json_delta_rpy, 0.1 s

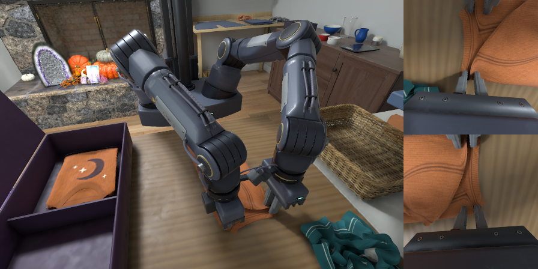R 644 -27 17, 0 7 -100, 100 7 0, 16. L 638 101 17, 0 -7 -100, -100 -7 1, 14. Base. Camera 888 -129 485, -77 17 -61, 23 97 -3

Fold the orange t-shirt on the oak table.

{"right": {"position": {"x": -1.5, "y": -0.5, "z": 0.0}, "grip": 0.09}, "left": {"position": {"x": -0.6, "y": 0.1, "z": -1.0}, "grip": 0.09}}
